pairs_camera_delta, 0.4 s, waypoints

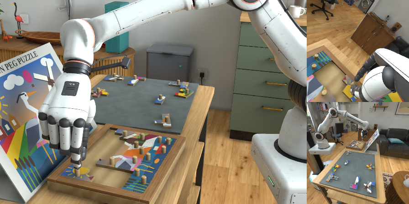R -174 130 913, -4 93 36, -9 36 -93, 3, tips 22 49 177, 22 84 178, 9 61 100, -14 58 88, -30 55 80. Base. Camera 1301, 3 -93 -37

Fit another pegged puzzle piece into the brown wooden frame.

position x=+81 y=-50 z=+121 rotation rx=-0.8 ry=+17.8 rz=+6.9 grip=-1 thumb thumb_x=+0 thumb_y=+0 thumb_z=+0 index index_x=+0 index_y=+1 index_z=+0 middle middle_x=+0 middle_y=+0 middle_z=+5 ring ring_x=-1 ring_y=+0 ring_z=+5 little little_x=+0 little_y=+0 little_z=+4
